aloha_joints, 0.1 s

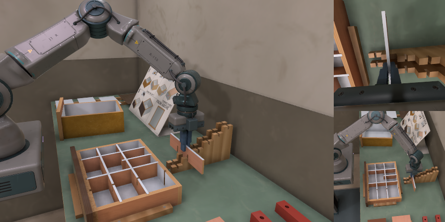R joints -18 55 -47 93 48 55 44, 605 -122 917, 0 1 -100, 100 0 0, 5. Torso joints 576. Base. Camera 221 -760 1297, 42 85 -32, 90 -44 1
[-0.312, 0.958, -0.821, 1.618, 0.833, 0.952, 0.762, 0.04, 0.576, 0.000, 0.000, 0.000]

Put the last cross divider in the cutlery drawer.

[-0.317, 0.946, -0.828, 1.618, 0.823, 0.962, 0.768, 0.00, 0.576, 0.000, 0.000, 0.000]
